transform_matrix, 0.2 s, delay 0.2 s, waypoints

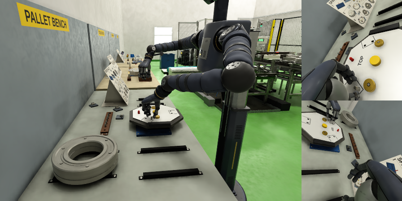R 440 -308 194, -1 0 -100, 58 82 -1, 38, tips 15 20 124, 24 73 126, 6 73 125, -10 40 65, -22 39 59. L 435 170 90, 4 -4 -100, -73 68 -6, 22, tips 15 -28 124, 24 -66 125, 7 -66 126, -10 -41 66, -21 -39 59. Base. Camera 496 1029 463, -6 -94 -32, -100 7 0
right matrix: -0.817 0.577 -0.008 0.440 0.577 0.817 -0.003 -0.308 0.005 -0.007 -1.000 0.194; gripper: 0.038; thumb: 0.015 0.020 0.124; index: 0.024 0.073 0.126; middle: 0.006 0.073 0.125; ring: -0.010 0.040 0.065; little: -0.022 0.039 0.059
left matrix: -0.684 -0.729 0.041 0.435 -0.730 0.683 -0.038 0.170 -0.001 -0.056 -0.998 0.090; gripper: 0.022; thumb: 0.015 -0.028 0.124; index: 0.024 -0.066 0.125; middle: 0.007 -0.066 0.126; ring: -0.010 -0.041 0.066; little: -0.021 -0.039 0.059
base: 0.000 0.000 0.000

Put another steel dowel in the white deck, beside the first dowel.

right matrix: -0.808 0.589 -0.006 0.439 0.589 0.808 0.002 -0.309 0.006 -0.002 -1.000 0.194; ring: -0.010 0.040 0.066; little: -0.021 0.039 0.059
left matrix: -0.582 -0.813 0.029 0.495 -0.813 0.581 -0.033 0.161 0.010 -0.043 -0.999 0.114; gripper: 0.025; thumb: 0.015 -0.027 0.124; middle: 0.006 -0.066 0.126
